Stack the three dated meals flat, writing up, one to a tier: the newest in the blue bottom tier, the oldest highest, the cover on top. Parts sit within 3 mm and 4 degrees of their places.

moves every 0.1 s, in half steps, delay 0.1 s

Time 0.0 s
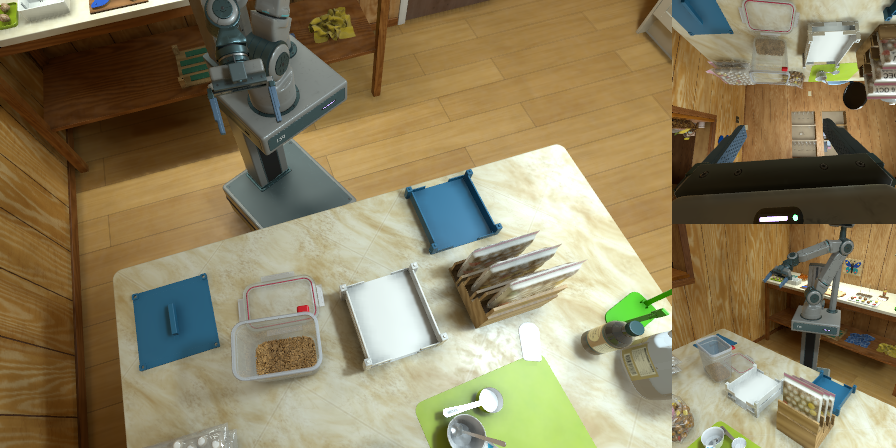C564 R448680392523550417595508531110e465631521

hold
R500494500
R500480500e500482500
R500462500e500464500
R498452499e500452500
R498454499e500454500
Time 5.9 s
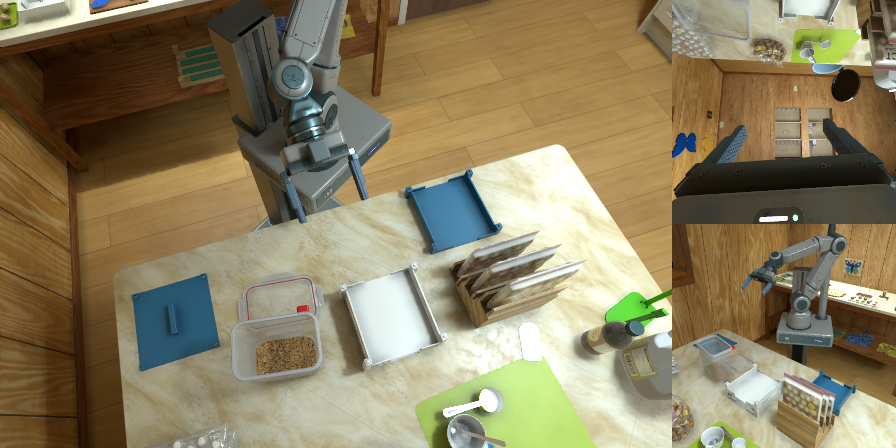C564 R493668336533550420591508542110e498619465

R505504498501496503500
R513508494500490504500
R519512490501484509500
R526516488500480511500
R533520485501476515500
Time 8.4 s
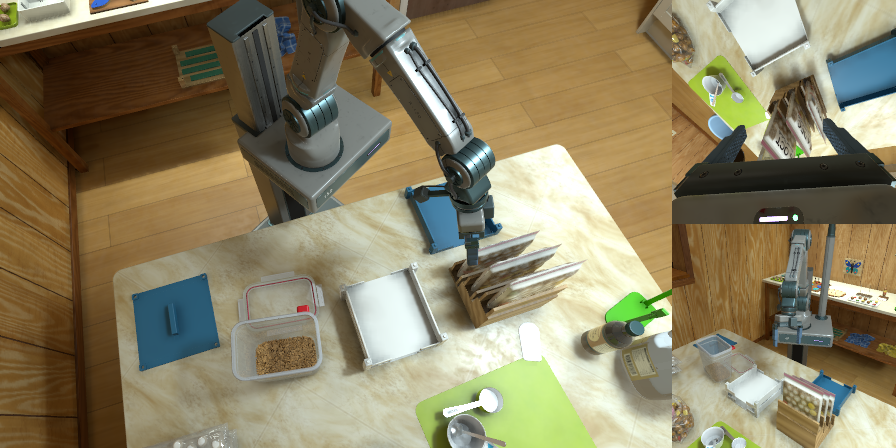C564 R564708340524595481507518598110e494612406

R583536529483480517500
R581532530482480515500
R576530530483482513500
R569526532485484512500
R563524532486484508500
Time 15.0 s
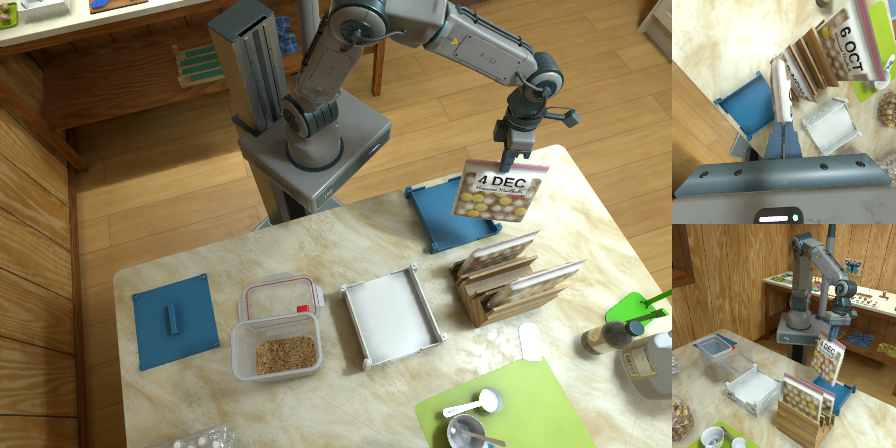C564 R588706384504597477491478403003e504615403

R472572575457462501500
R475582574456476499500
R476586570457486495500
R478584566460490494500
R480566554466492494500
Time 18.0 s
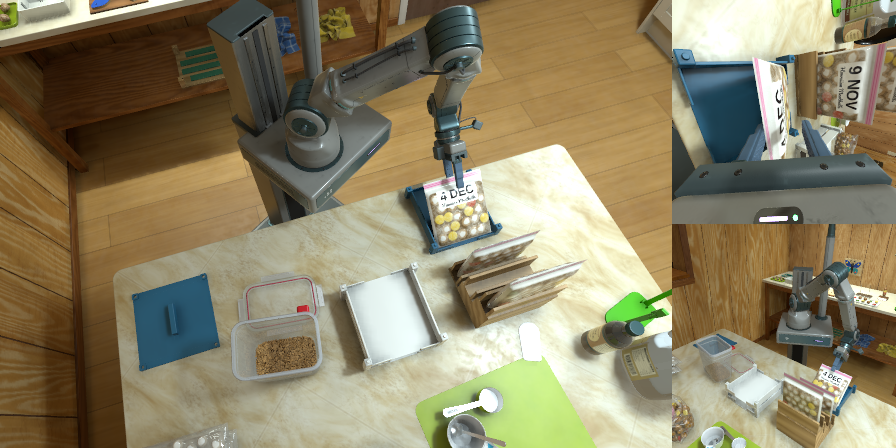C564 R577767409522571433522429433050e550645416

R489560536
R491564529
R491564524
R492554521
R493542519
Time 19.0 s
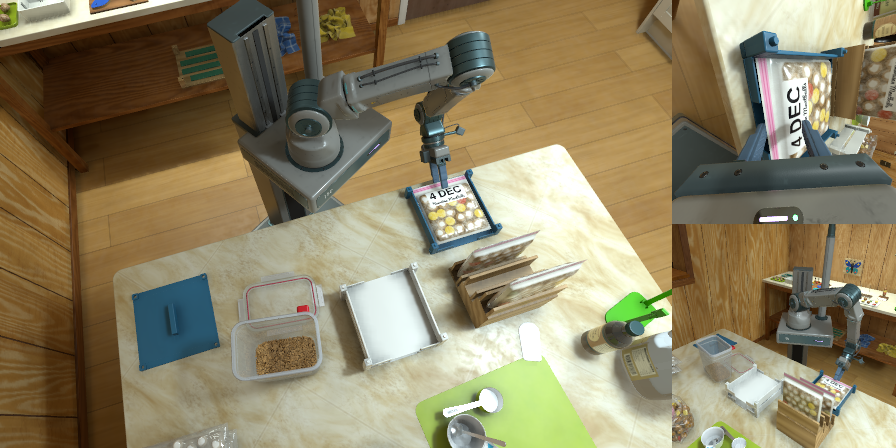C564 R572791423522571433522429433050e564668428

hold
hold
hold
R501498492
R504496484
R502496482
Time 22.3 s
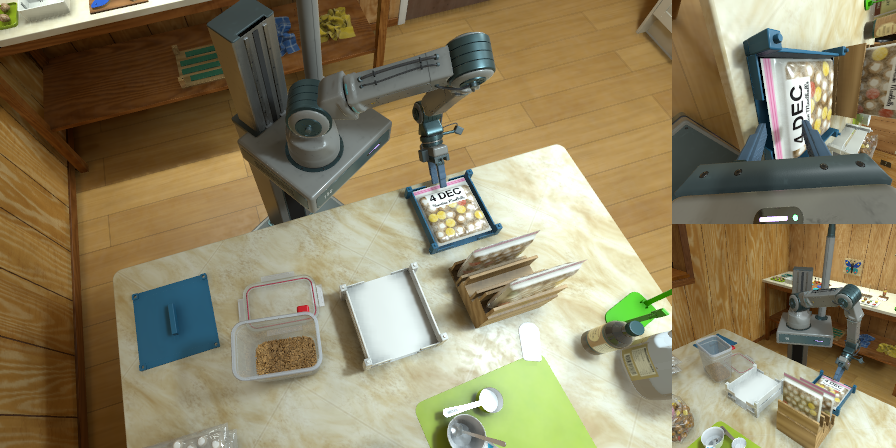C564 R571790423522571433522429433050e565668427

R505498487
R503500491
hold
hold
hold
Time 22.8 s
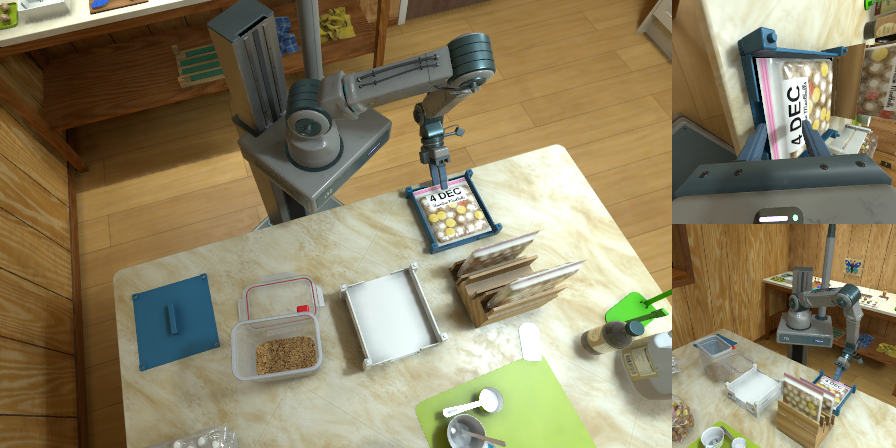C564 R572790421522571433523430433051e564668426

R496492511
R490482526
R489460534
R489438530
R493420519
R495414509
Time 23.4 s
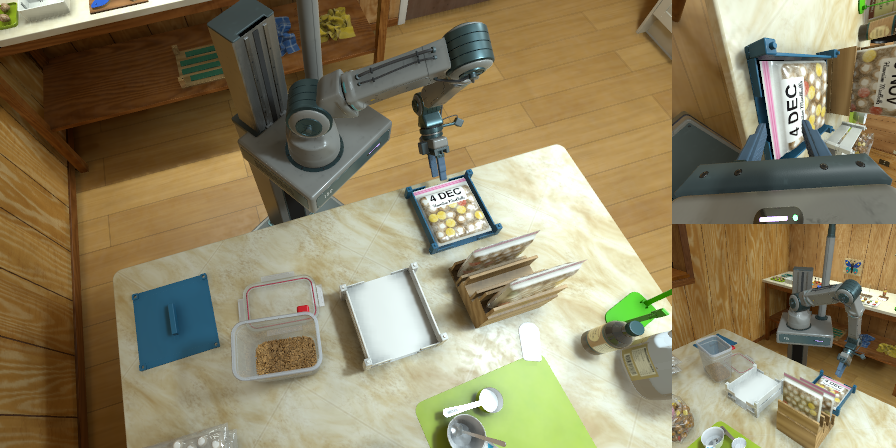C564 R570783427522571433522429433050e562662429

R497424503e461434484
R499442502
R500470500
hold
hold
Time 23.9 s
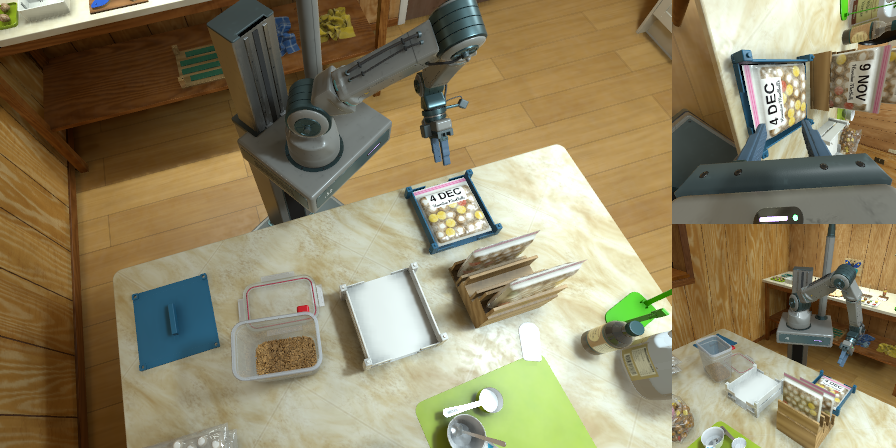C564 R570767428522571433522429433050e553647426

hold
R496484477507512498486
R493468450515524495500
R488462417522538491500
R481472395526544488500
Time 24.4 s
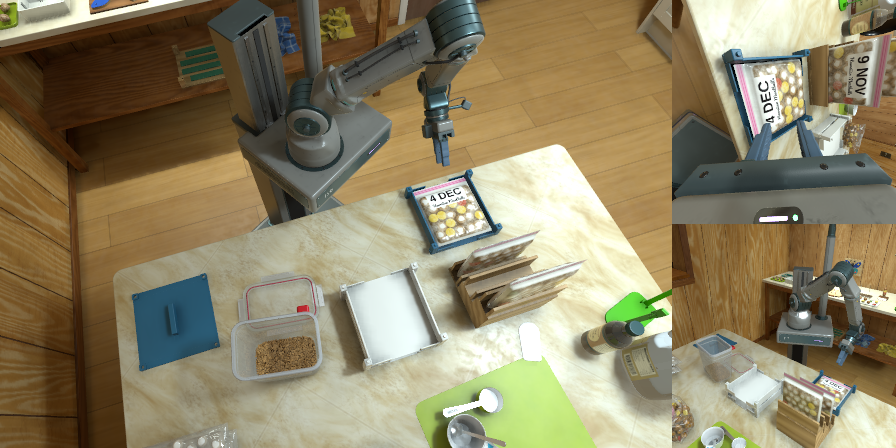C564 R569764424518573434516432428036e549643422

R479478384526550486500
R476484380527552484500
R476486380526550482500
R474488380523550479500e421468432
R471488381519550477500e424474440
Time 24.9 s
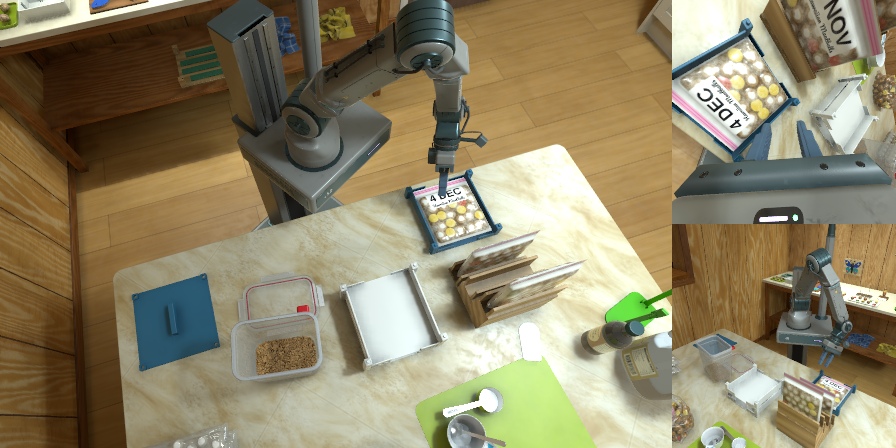C564 R565758396503586449475451417036e531630401

R469490382518550475500
R467490381516550474500
R464488382515550471500
R459488385510550472500
R455486385509548471500
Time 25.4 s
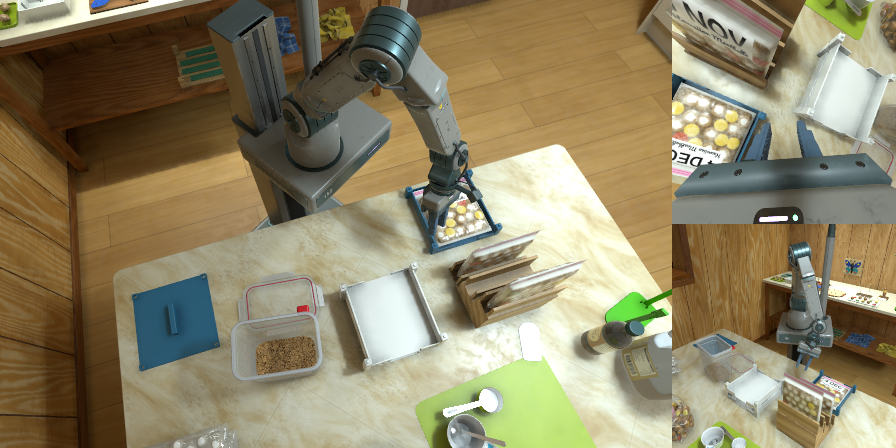C564 R557755366503593462432474432036e513624389

R448486391504546472500
R446484399502544471500
R454488423502536477500e462494486
R466490447501526485500e473498488
R483494472499514491500
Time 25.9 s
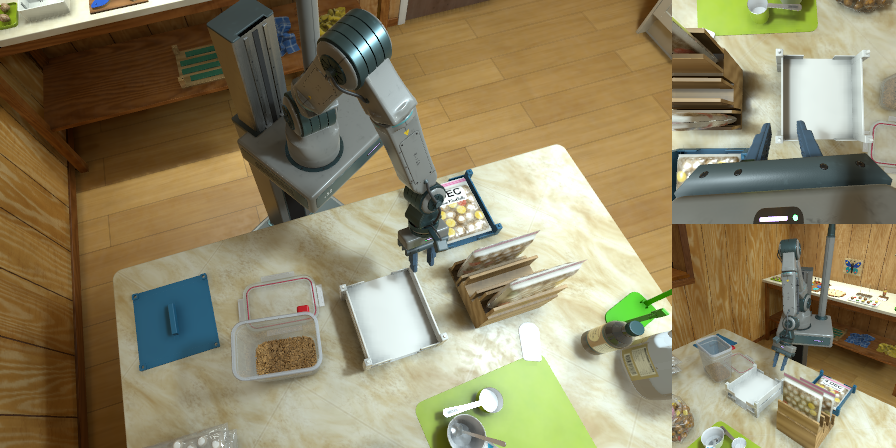C564 R546752341511593464408495461036e500622384

hold
R498500499
R500500500
hold
R507512498
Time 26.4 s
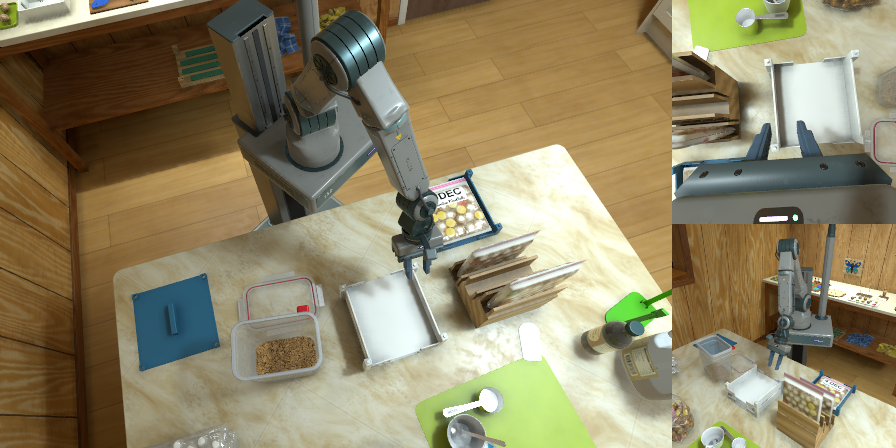C564 R543751336512592463405500469036e499622383

R517538489
R527564480
R531580473
R531584473500498500500
R526582471
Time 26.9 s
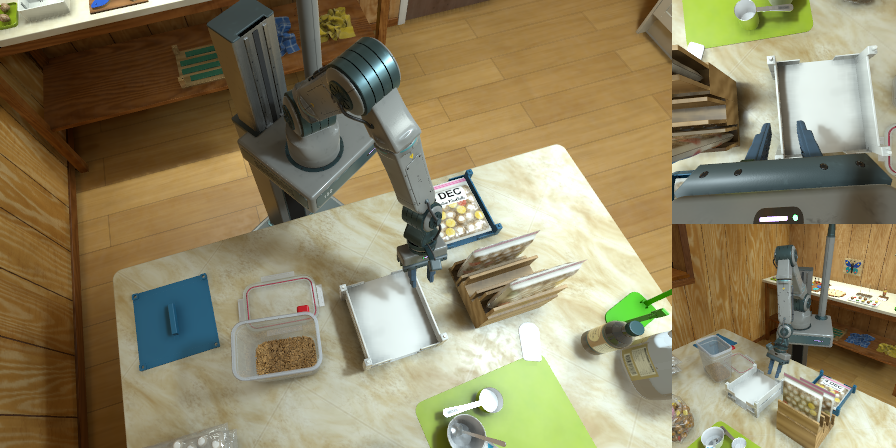C564 R548762333512592464405500469036e506630374

R519576473
R512566474
R508554479
R504538482
R502522490
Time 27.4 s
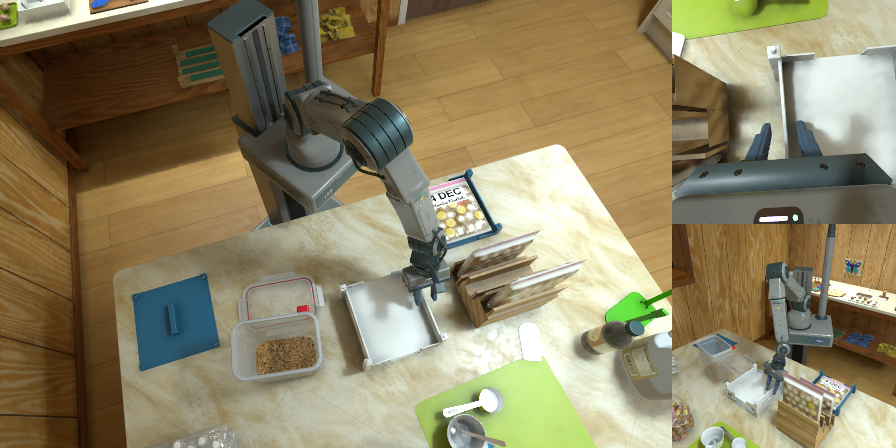C564 R552781327512592464405500468036e511646359

R501508496
hold
hold
R500500500499500502464
hold
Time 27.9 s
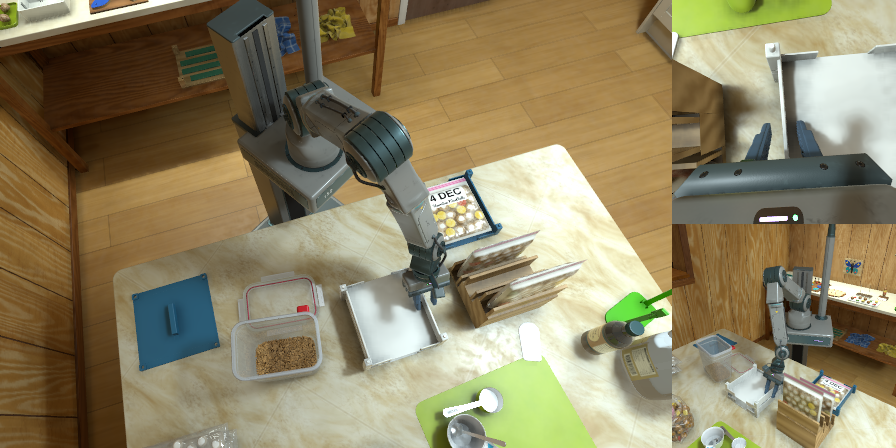C564 R552784325512592464405500468036e511649357

hold
hold
hold
hold
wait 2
R500464504
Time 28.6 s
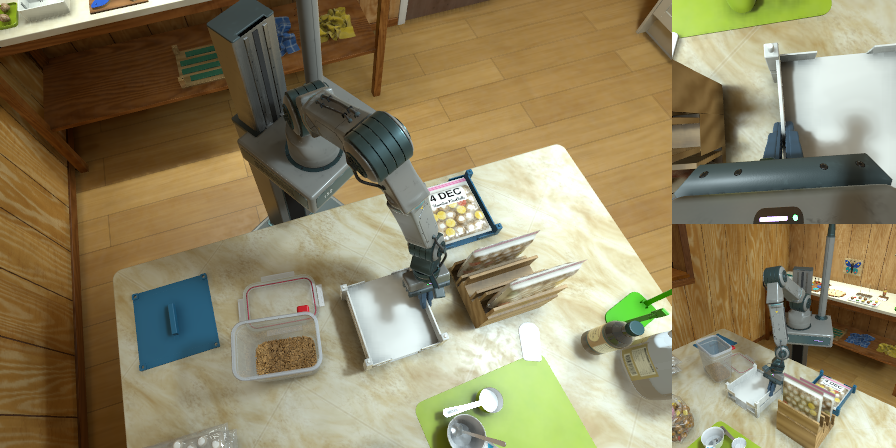C564 R552784325512592464405500468005e512649357

R502428511
R509400529
R511394545
R516394555
R516396561500500500500
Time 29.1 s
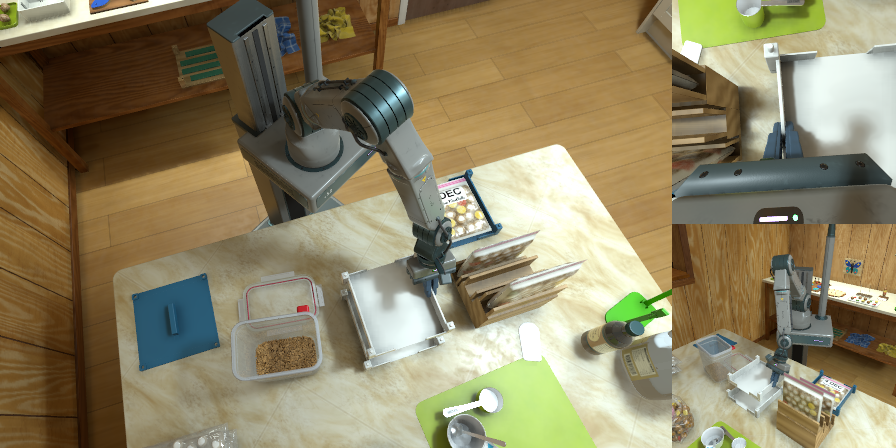C564 R554767330512592464405500469005e510635370

R518402566
R521406572
R524414579
R527424589
R528440598
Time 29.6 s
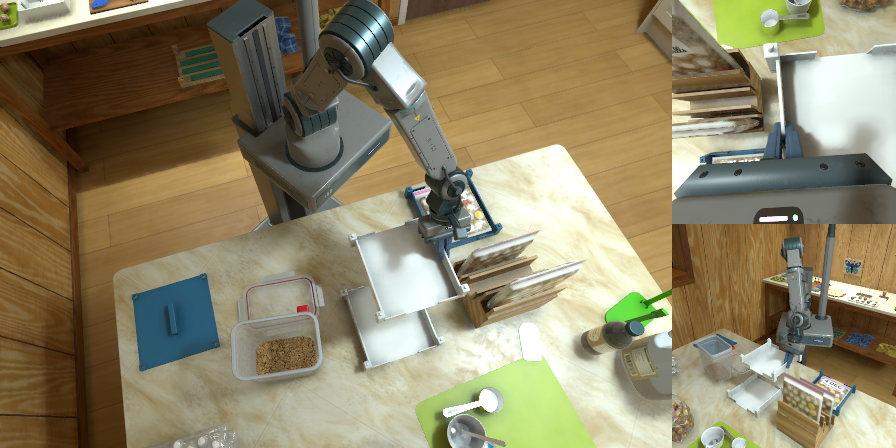C564 R558745345513592463405501469005e501619390

R531458605
R532484610e508492535
R534510611e527502519
R532536604500500500500e547514505
R532552599
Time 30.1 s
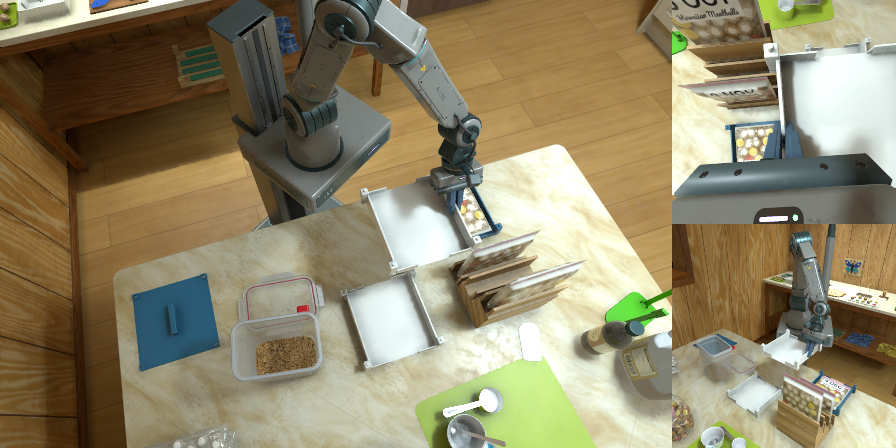C564 R566735373512592463405500469005e501615402

R527566593
R526574586
R524584579
R523588577
R521590572
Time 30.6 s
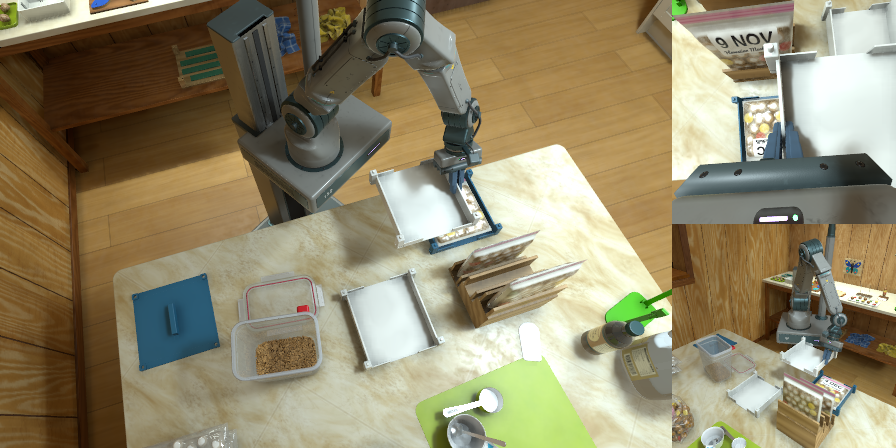C564 R573752396513592463405501469005e521623402

R520588567
R516578555e581566513
R510560542498500499500e562556512
R504532523
hold
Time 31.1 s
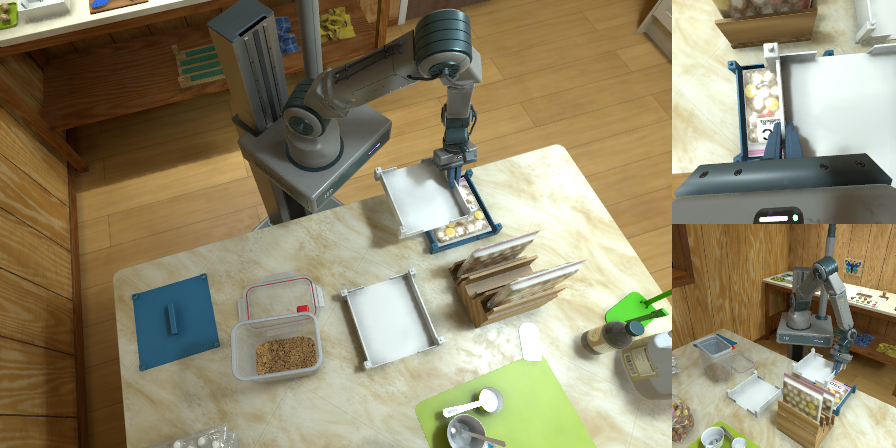C564 R577773412512592463405501469005e543639405

hold
R498498499
R498498499499500504500
hold
hold
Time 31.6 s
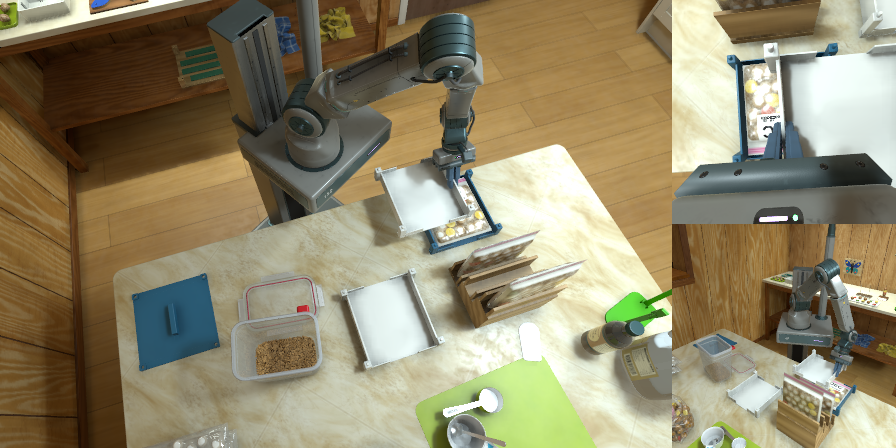C564 R577774413513592463405501469005e545641406

hold
R527502497
R554506492
R573510488
R578508486499502502500
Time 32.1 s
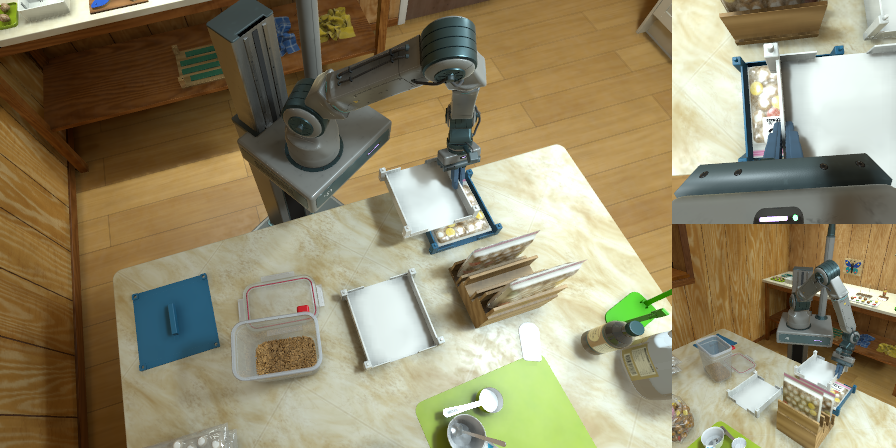C564 R583775412512592463405500469005e546643405

R578508486
R574512489
R557522491
R534528495
R514526497
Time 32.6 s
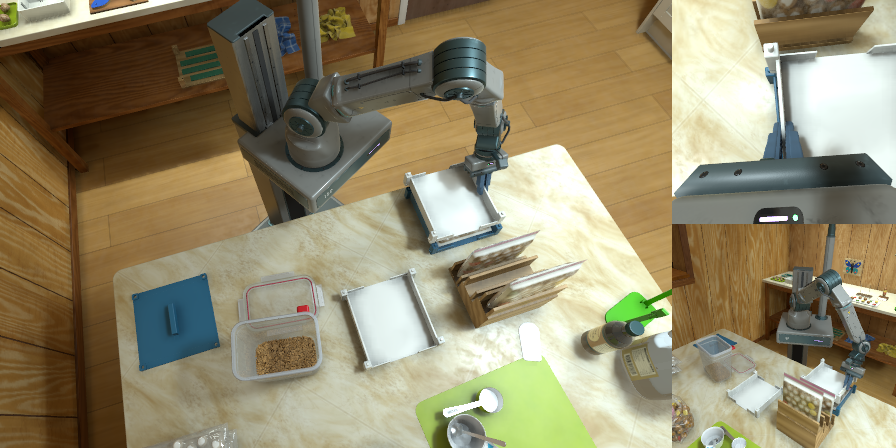C564 R601778409511592463405500470005e553652403

R504520500
R500514500
R500514500
R499510502e504510495
Re502506494
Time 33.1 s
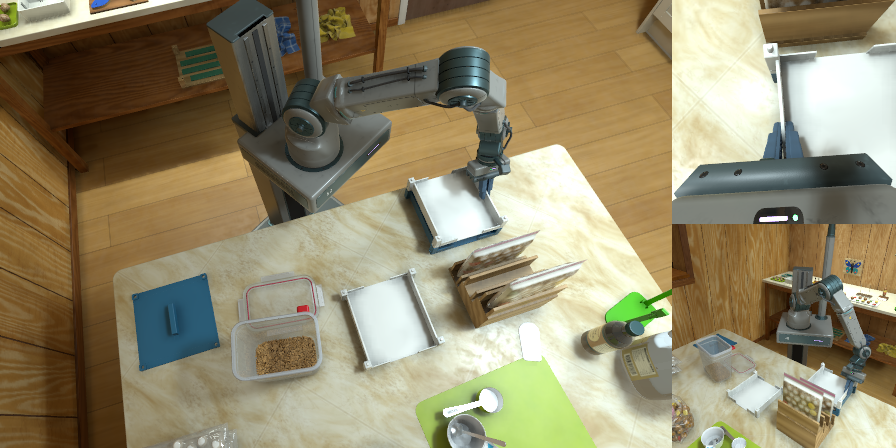C564 R603783409511592463405499469005e556656403

hold
hold
hold
R498504499
R497504497500502500531
hold
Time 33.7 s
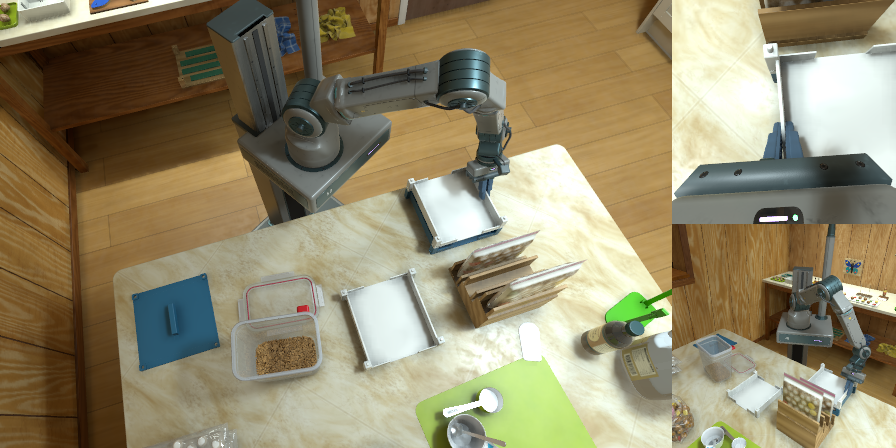C564 R603784409512592463405500469005e556657403

hold
hold
R497494501
R496470511
R492440523
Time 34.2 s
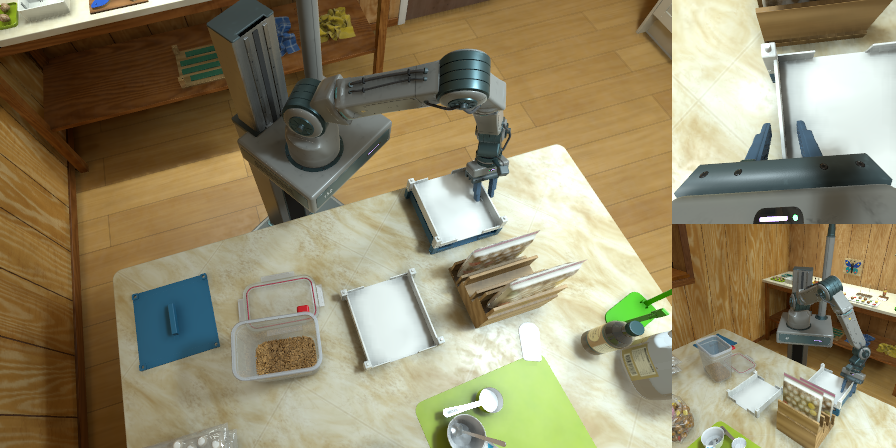C564 R603784409511592463405500470036e556657402

R482416532
R470406534
R463402531e440426508
R462406529502500501500
R464422523
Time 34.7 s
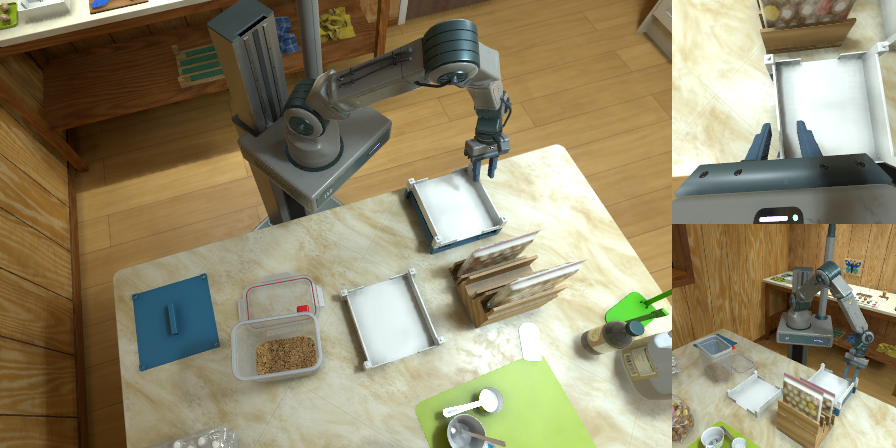C564 R598767415512592463405500470036e545641406

R472440517
R486468510
hold
R500500500
R500500500
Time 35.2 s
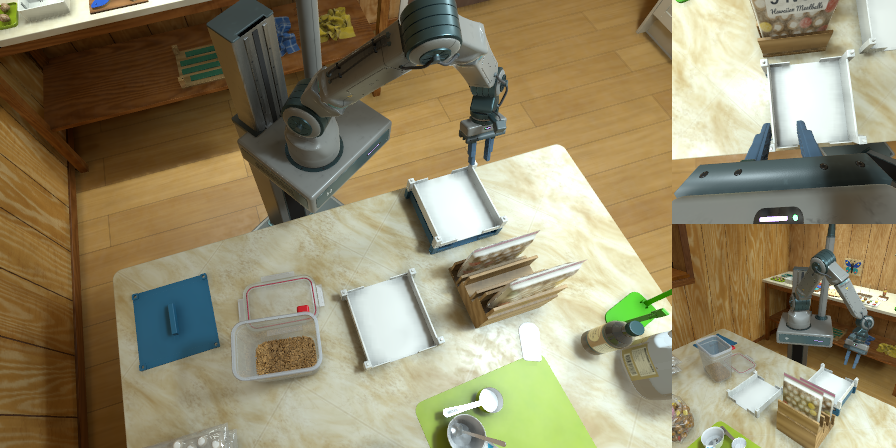C564 R592751419512592463405500469036e536632407

hold
R500496487503508497500
R501490468509526493500
R502484448513546488500
R503478433516558485500
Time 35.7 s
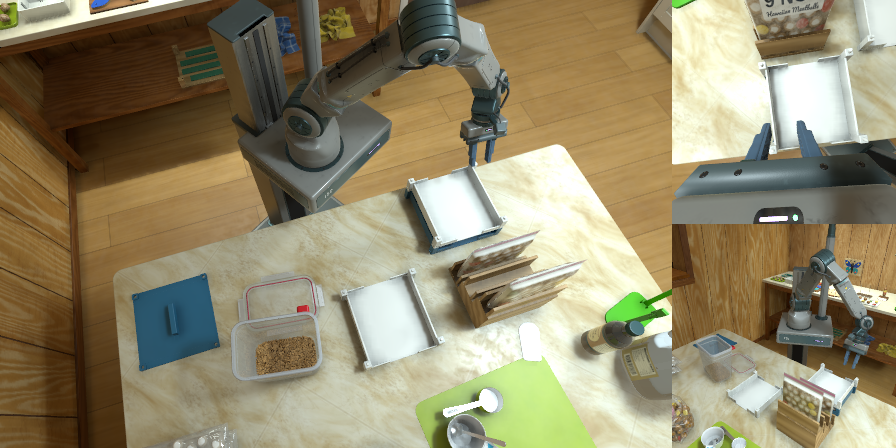C564 R592751417511593465403502477036e535631406

R506476426518564481500e466486464
R505474423515568478500e466486466
R506474421511568476500
R507476424509568476500
R508474422505566474500
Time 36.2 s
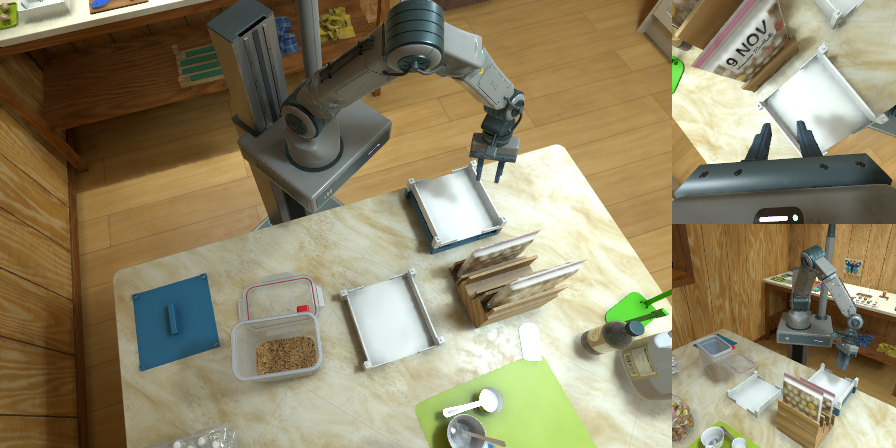C564 R593745399509596472407518533036e527628398

R508472420501566473500
R507474424499562474500
R505478434498556478500e494490521
R504482442496548482500e508488548
R505482451495542483500e517490570
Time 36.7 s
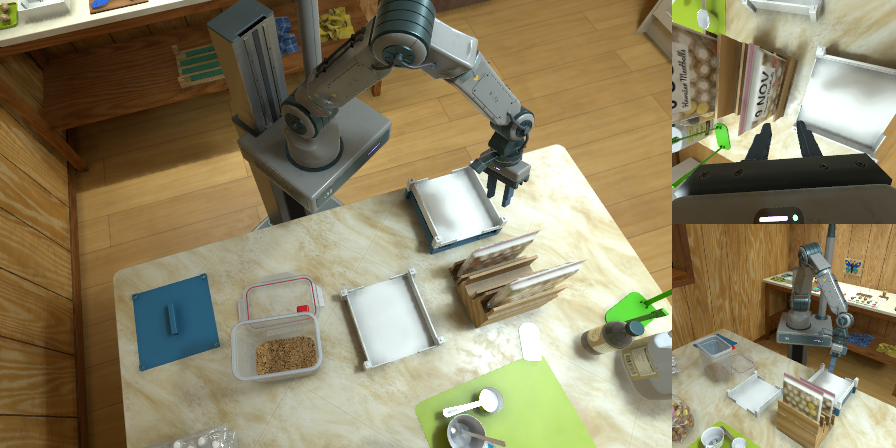C564 R595739379513594468445534576036e522625400

R505482457495536485500e520494573
R503486469495526490500e515500552
R500492483e506500524
hold
hold
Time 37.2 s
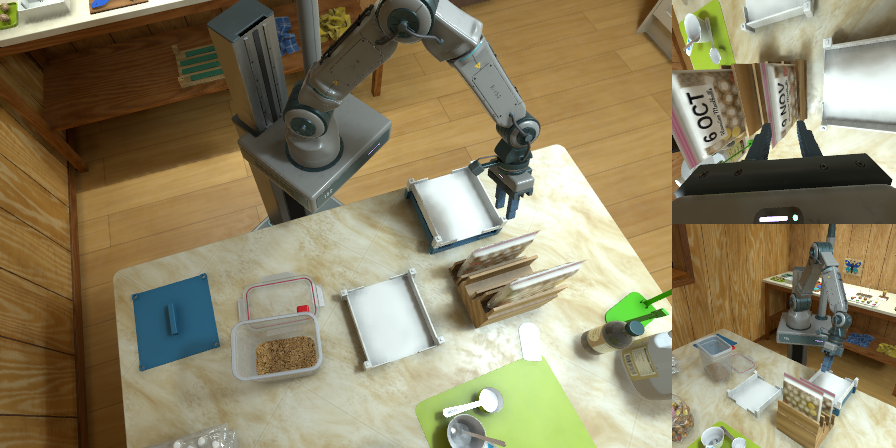C564 R597735370513591462471540587036e526624413

hold
R505506487513500505500
R509510469526500510500
R512514455536500513500
R511516457538500512500
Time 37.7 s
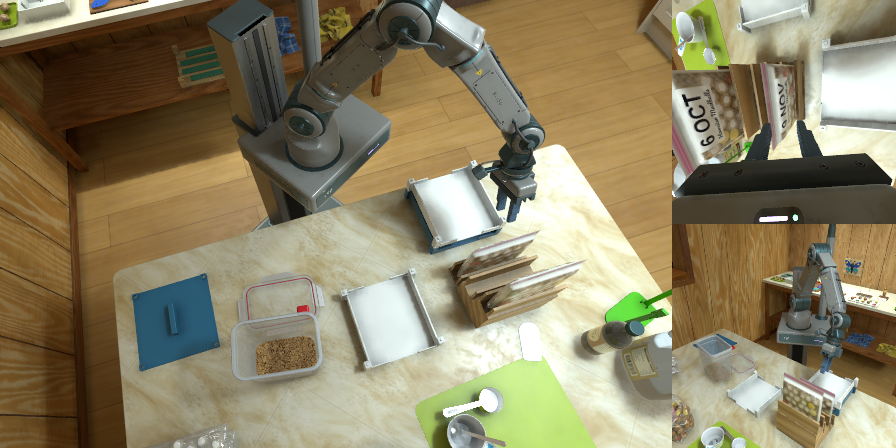C564 R597736367510595469470533590036e526625407

R512520462538500512500
R511528464534500511500
R508546473525498507500
R503560486514498503500
R501556498
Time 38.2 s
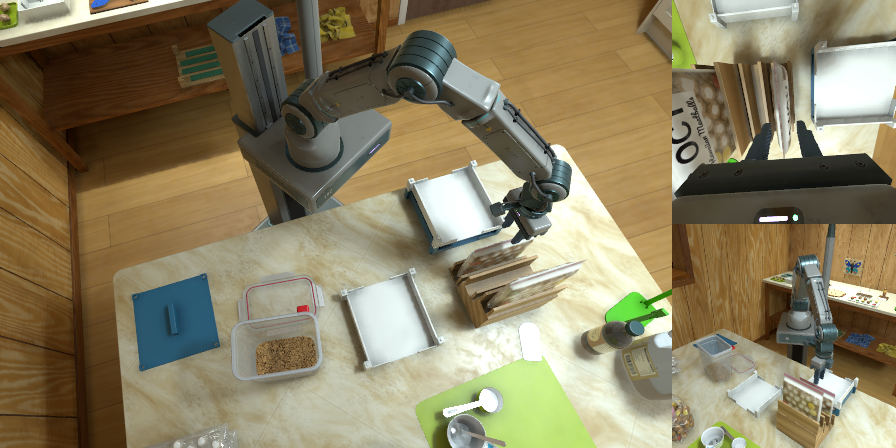C564 R600743358500600498468502595036e531637387

R501540498
R500520500
hold
R500500500
R500500500500500500464
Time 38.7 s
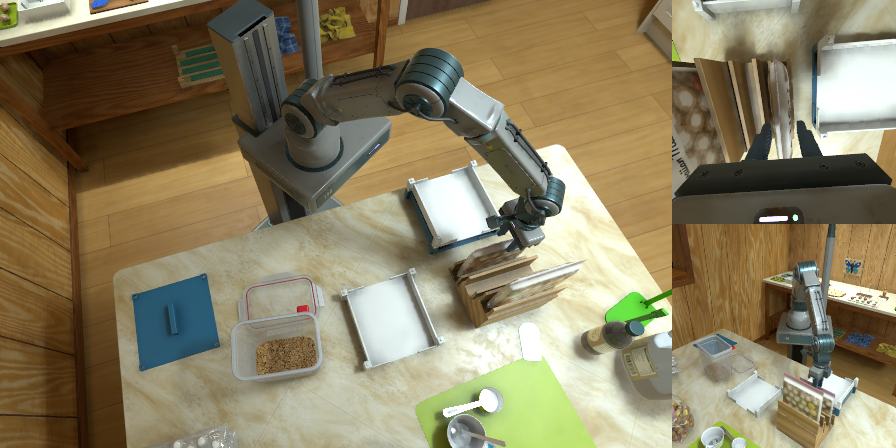C564 R601752357500600500467500594036e534641384

hold
hold
hold
hold
hold
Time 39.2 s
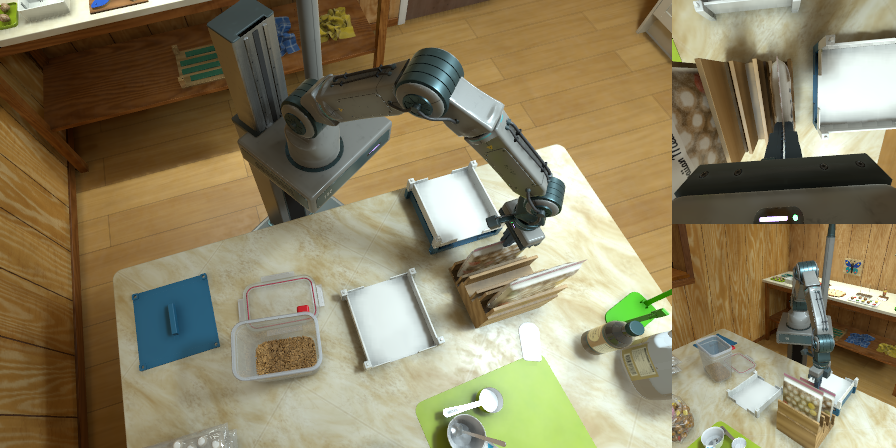C564 R601752357500600500468501595003e535641385

R499464502
R499430502e474472507
R499396504e465460513
R495392509500496500500e463460518
R489414530502486501500e466460524
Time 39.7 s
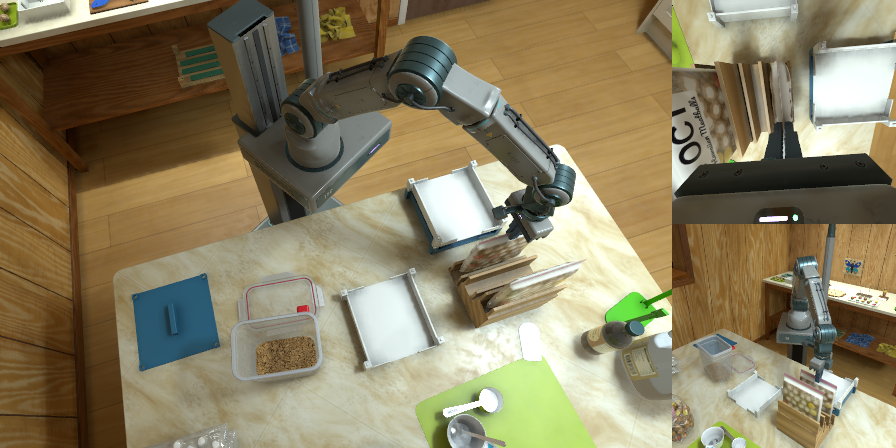C564 R600738357500600499467500595003e531637386

R484448549501472498500
R480474559501454498500
R481484553500438500500
R485486535501430503500
R489486517500430500500
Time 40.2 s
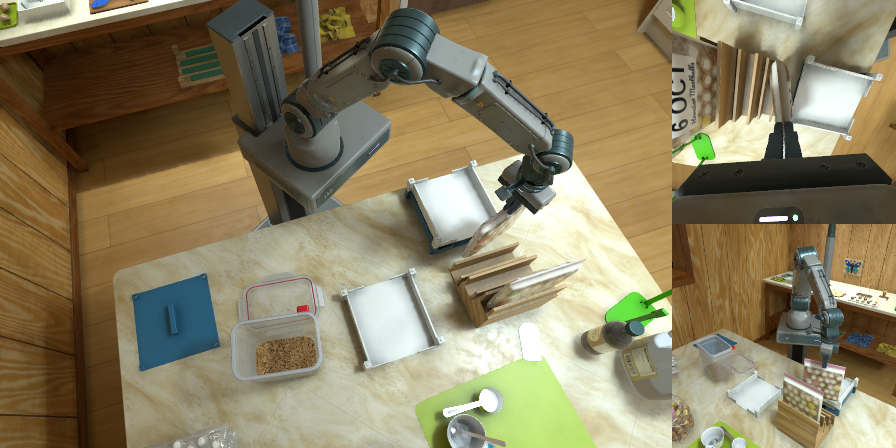C564 R596728369500600500435500576003e523628392

R492484510500430500500
R493484508500428500500
R493484508501428503500e483498483
R493484508502428501500
R491484507502430501500
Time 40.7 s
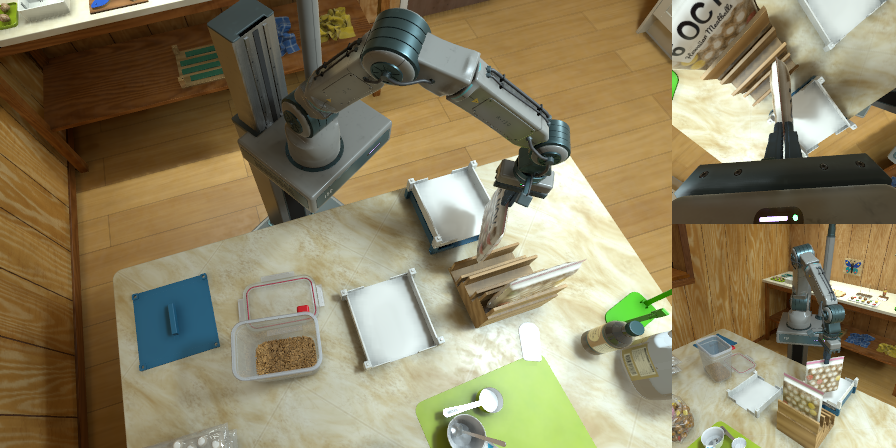C564 R595725372500600500403500523003e519626390

R493484508500430500500
R493484508500428500500
R493484508500428500500
R493486508502428501500
R493486508500428500500e485502482
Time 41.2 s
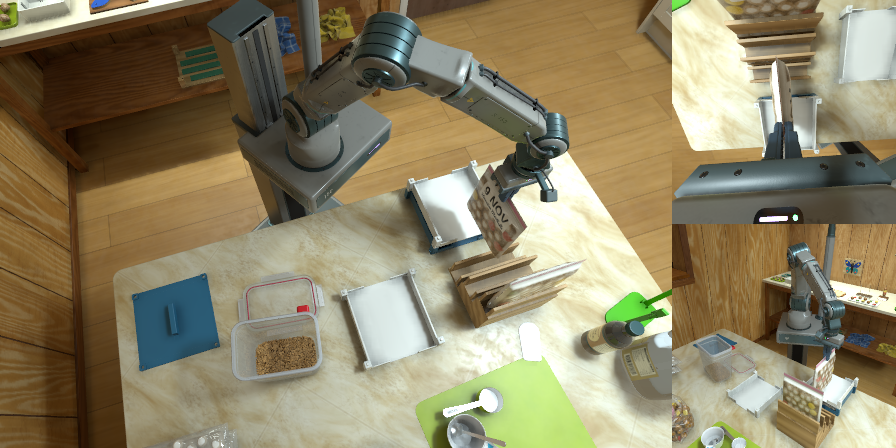C564 R593722374500600500408500461003e515625388

R492486510499428502500
R491486512497428501500
R488486521492430504500
R484488531486432503500
R481488540478432502500
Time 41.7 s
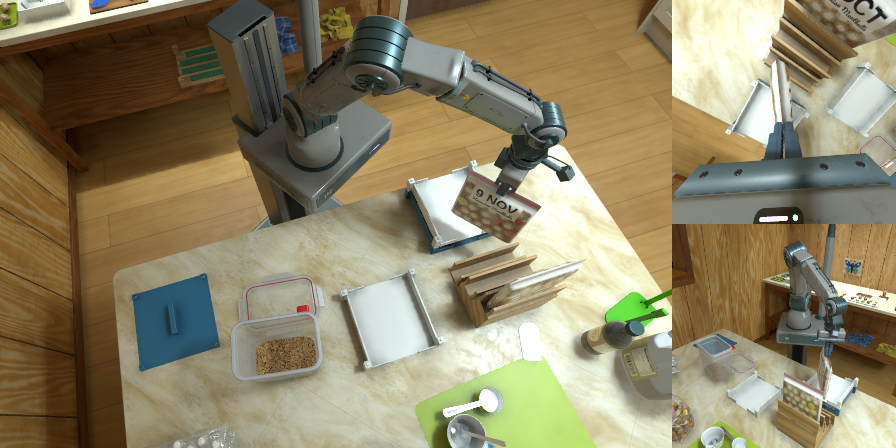C564 R591720377499600496449496414003e511625385

R480490548473434503500
R479490552471436504500
R479492556469438503500e479474552
R474500565461444501500
R470508574451452499500
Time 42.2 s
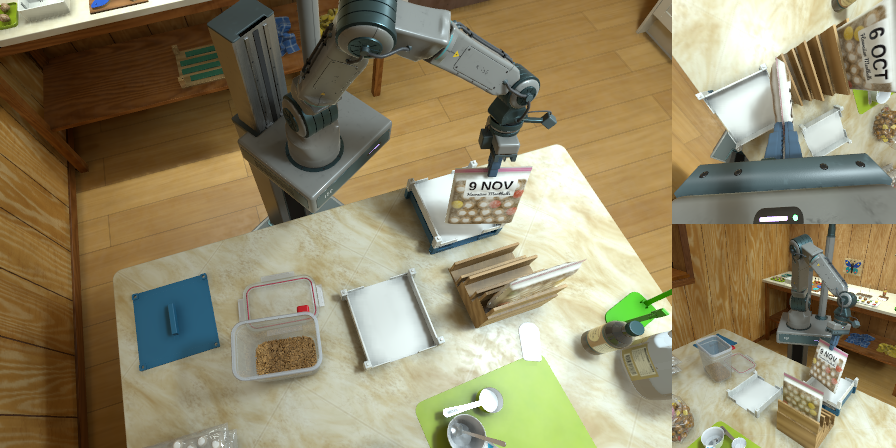C564 R586719388506596474499474403003e507618397

R467516584445466499500
R470522583444478494500
R475520568454488492500
R484512549467492492500
R491504524482496498500
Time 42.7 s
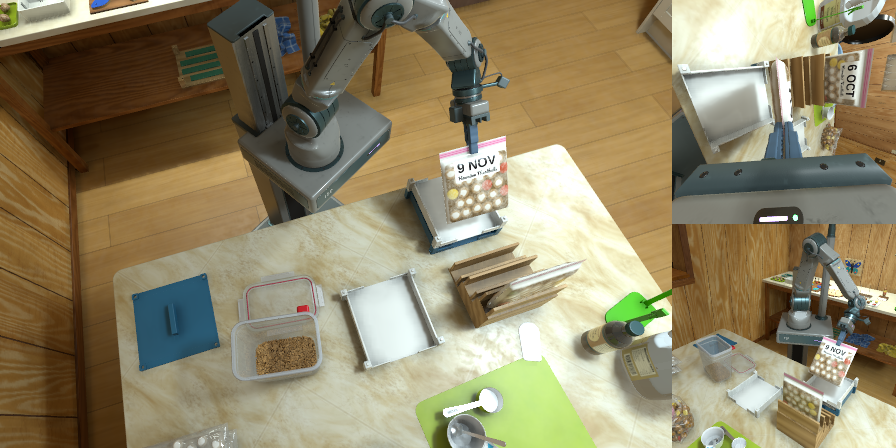C564 R578724408521575437522433429003e512617413

R495500507492498499500
hold
hold
hold
R499496502494500498500
R500500500
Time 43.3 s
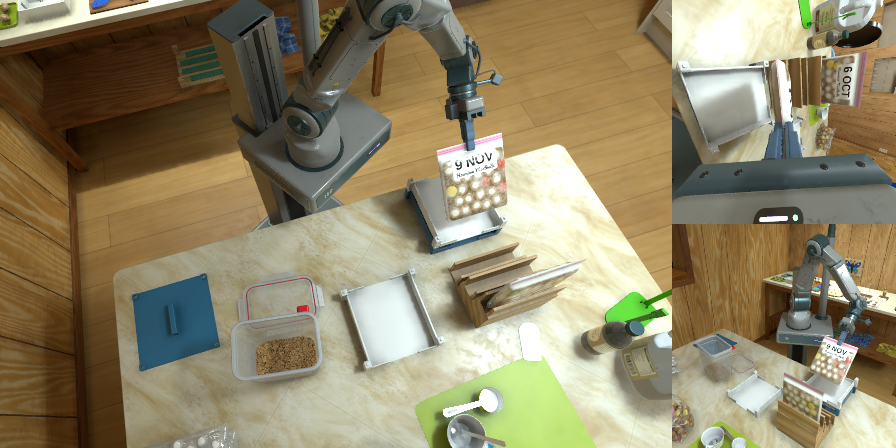C564 R577725410522572434523431432003e516618414

R498528499
R497560497
R497588497496500499500
R499592497e589560479
R499582497e577558482
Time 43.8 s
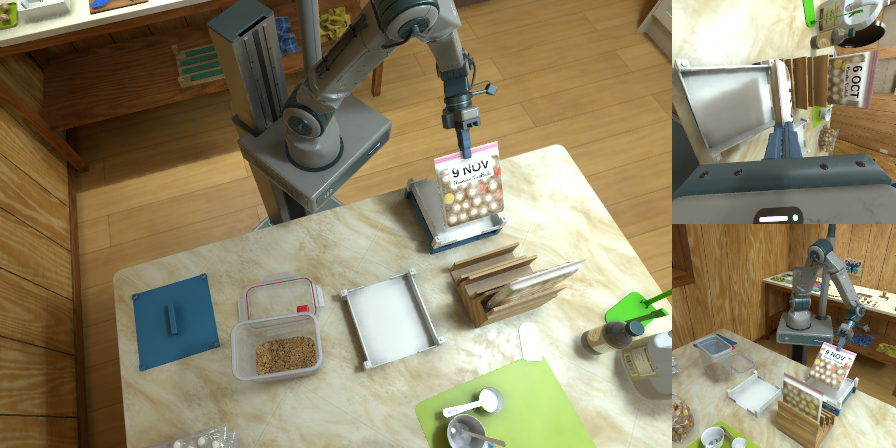C564 R577734410523571433523430433003e526624412

R500564496e559548490
R500542494e539534497
R500528494e527522497
R502516494e518514498
R501510496498500499540e510508502
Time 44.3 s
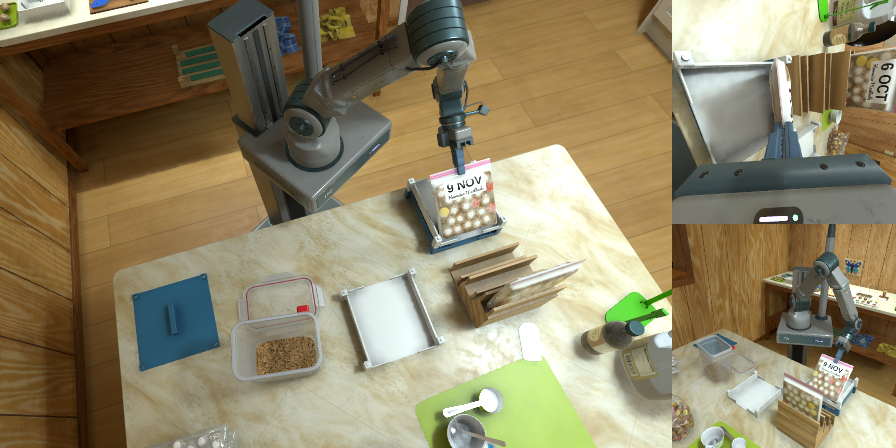C564 R577752409522571433522430432003e540635409

R501502498498500499540
R498500499497500501535
hold
R498500499
hold
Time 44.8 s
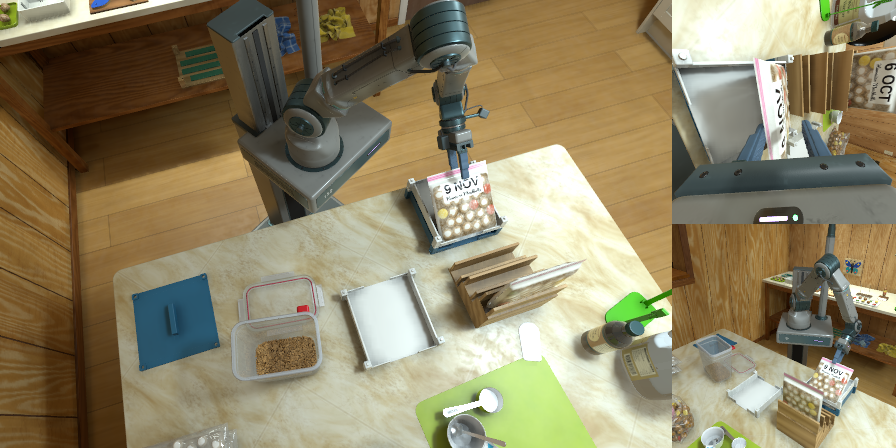C564 R578754408522571433523429433050e541636409

R497502503
R494520517
R488540532
R487556540
R489560536
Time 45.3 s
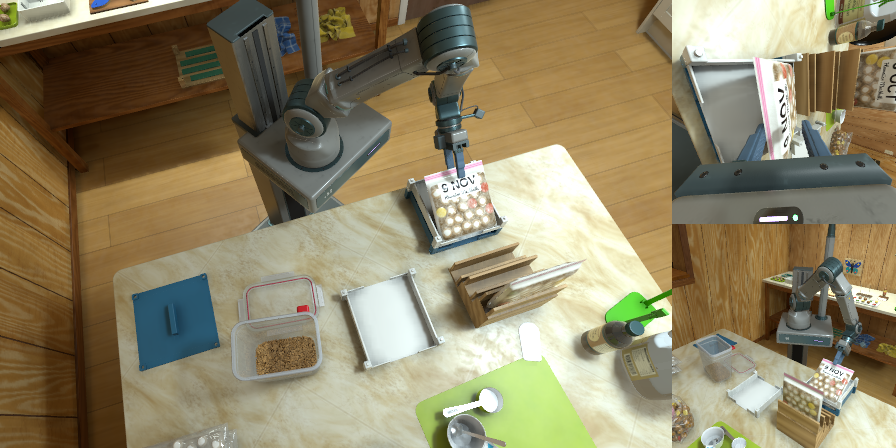C564 R576759412522571433523429433050e545640411

R491562531501498498500
R493562525
R492554521
R493542519
R493530519
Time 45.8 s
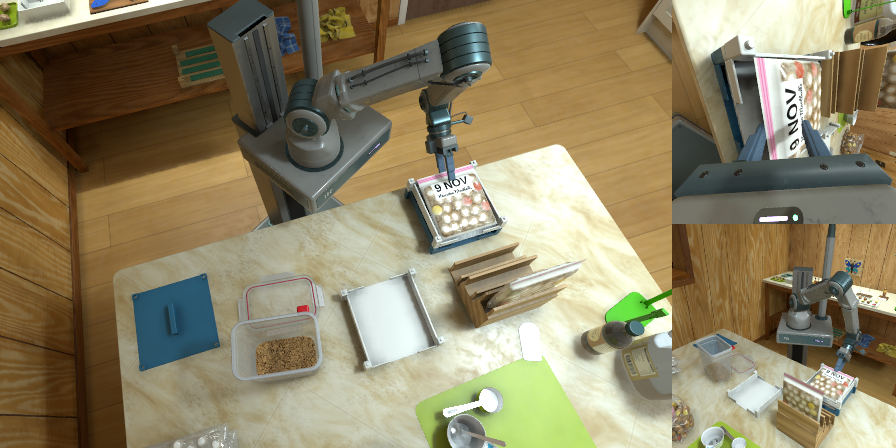C564 R574774419523571433523429433050e557654417

R492522521
R493514519
R494508517
R496502511
hold
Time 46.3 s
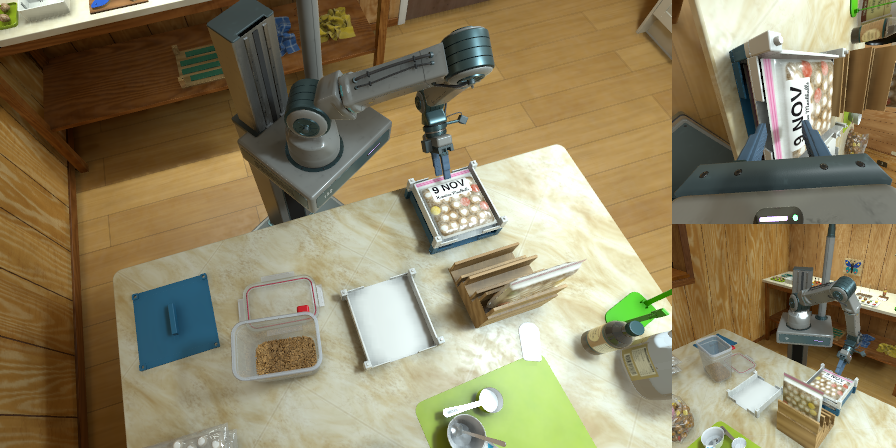C564 R572779424523571433523429433050e560659421

hold
hold
R503500491
R504500482e500500483
R501500481
R495500490
